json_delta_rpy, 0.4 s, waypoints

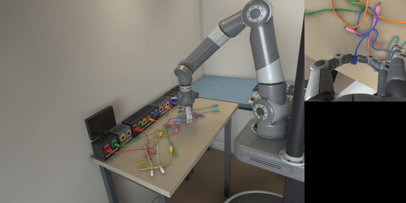R 456 41 59, 1 -1 -100, 64 -77 1, 10, tips 0 -19 157, 30 110 169, 0 14 159, -30 107 170. Base. Camera -143 940 653, 63 -67 -40, -76 -64 -13

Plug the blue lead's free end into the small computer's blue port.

{"arm": {"position": {"x": 36.8, "y": 10.6, "z": 40.3}, "rotation": {"roll": 0.4, "pitch": 0.7, "yaw": 33.6}, "grip": 0.00, "thumb": {"thumb_x": 0.0, "thumb_y": 18.2, "thumb_z": -11.2}, "index": {"index_x": 0.0, "index_y": -9.0, "index_z": 5.7}, "middle": {"middle_x": 0.0, "middle_y": -29.4, "middle_z": -20.1}, "ring": {"ring_x": 0.0, "ring_y": -7.0, "ring_z": 4.0}}, "base": {"forward": 0.2, "left": 0.0, "turn_left": 0.0}}
